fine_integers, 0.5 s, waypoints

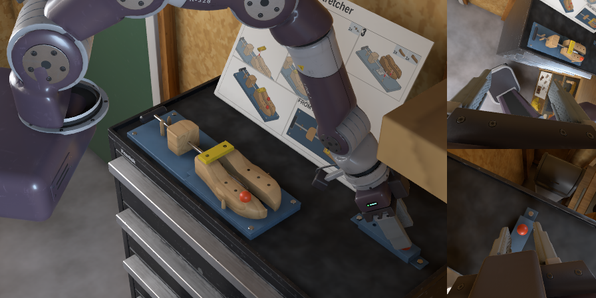R 144 -707 47, -4 -51 -86, -100 6 1, 38. L 335 11 324, 11 -42 -90, -54 -79 30, 94. Base. Camera -737 -585 917, 76 15 -63, 19 -98 -1
14416,-70692,4701,18577,-19651,4988,3847,33546,1124,32375,26341,-7391,3131,9400,0,0,0

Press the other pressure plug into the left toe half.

14415,-71617,3191,18648,-19531,5078,3847,33532,1194,32361,26317,-7386,3157,9400,2,-6,4
